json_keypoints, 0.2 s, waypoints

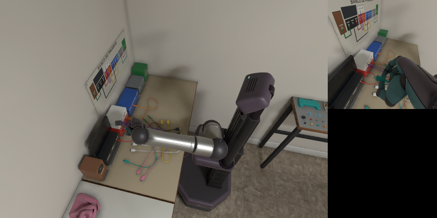R 513 211 327, 51 0 -86, 0 -100 0, 2, tips 17 34 106, 18 58 108, 7 45 63, -10 42 56, -22 42 51. Base. Camera 196 730 1220, 15 -61 -78, -97 -23 0
{"arm": {"points": [452.4, 211.4, 430.6, 513.3, 222.5, 327.2, 513.3, 200.2, 327.2], "thumb": [17.4, 33.9, 106.2], "index": [18.3, 57.7, 108.2], "middle": [6.7, 44.9, 62.8], "ring": [-10.1, 42.0, 56.3], "little": [-21.7, 41.5, 51.4]}, "base": [0.0, 0.0, 0.000]}

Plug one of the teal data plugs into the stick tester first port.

{"arm": {"points": [433.6, 212.0, 495.7, 514.0, 222.1, 406.6, 514.0, 202.1, 406.6], "thumb": [17.8, 40.1, 102.8], "index": [19.4, 50.1, 104.1], "middle": [6.8, 45.0, 62.7], "ring": [-10.6, 41.5, 56.8], "little": [-21.3, 41.5, 51.4]}, "base": [-0.1, -0.1, 0.000]}
